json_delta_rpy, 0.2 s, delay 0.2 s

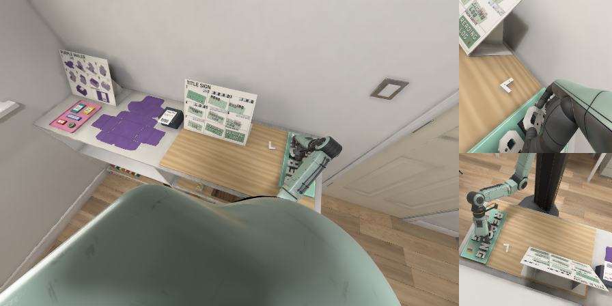R 663 62 69, 0 0 -100, 76 64 0, 30, tips 21 22 131, 22 89 132, 8 54 76, -13 52 68. Base. Head 41 58. Camera 82 44 792, 40 34 -85, 65 -76 0

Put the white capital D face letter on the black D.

{"arm": {"position": {"x": 0.2, "y": 0.0, "z": 0.6}, "rotation": {"roll": -0.1, "pitch": -0.2, "yaw": -15.8}, "grip": 0.13}}
